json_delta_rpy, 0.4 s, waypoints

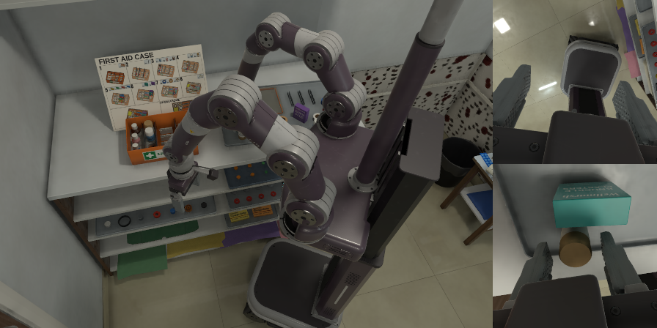R 417 -273 70, -1 1 -100, -82 -57 0, 56. L 419 179 212, 0 0 -100, 0 -100 0, 94. Base. Camera 49 685 1168, 21 -57 -80, -93 -37 2

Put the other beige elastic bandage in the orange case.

{"right": {"position": {"x": 0.7, "y": 0.5, "z": -1.4}, "rotation": {"roll": 0.0, "pitch": -0.1, "yaw": -0.8}, "grip": 0.23}, "left": {"position": {"x": -0.4, "y": -0.2, "z": 0.1}}, "base": {"forward": 0.1, "left": 0.0, "turn_left": 0.0}}
